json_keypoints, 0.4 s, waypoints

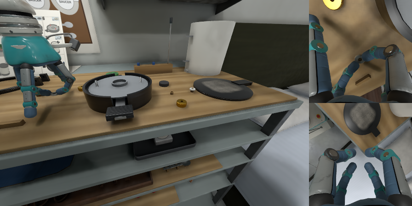R 428 -268 283, 21 1 -98, 33 -94 6, 26, tips 0 -20 123, 20 0 124, 0 20 123, -20 0 123. L 414 250 38, 0 0 -100, 25 -97 0, 11, tips 0 12 111, 84 0 118, 0 -12 111, -87 0 116. Base. Head 0 32. Camera 167 0 165, 85 0 -52, 0 -100 0
{"right": {"points": [402.6, -269.1, 400.2, 420.2, -246.7, 281.4, 435.5, -289.8, 284.4], "thumb": [0.0, -19.6, 123.0], "index": [19.7, 0.0, 123.6], "middle": [0.0, 19.6, 123.3], "ring": [-19.5, 0.0, 123.1]}, "left": {"points": [413.6, 250.3, 158.0, 417.8, 235.1, 38.0, 409.9, 265.6, 38.0], "thumb": [0.0, 12.4, 111.5], "index": [83.8, 0.0, 118.3], "middle": [0.0, -12.5, 111.4], "ring": [-87.0, 0.0, 116.2]}, "base": [0.0, 0.0, 0.000], "head": [0.000, 0.550]}

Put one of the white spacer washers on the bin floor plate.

{"right": {"points": [402.5, -269.2, 400.2, 420.2, -246.9, 281.4, 435.4, -289.8, 284.4], "thumb": [0.0, -19.7, 123.0], "index": [19.8, 0.0, 123.5], "middle": [0.0, 19.7, 123.3], "ring": [-19.6, 0.0, 123.0]}, "left": {"points": [415.3, 246.4, 188.1, 418.1, 236.8, 68.1, 413.1, 256.2, 68.1], "thumb": [0.0, 9.4, 109.0], "index": [86.9, 0.0, 116.0], "middle": [0.0, -6.6, 107.5], "ring": [-87.1, 0.0, 116.1]}}
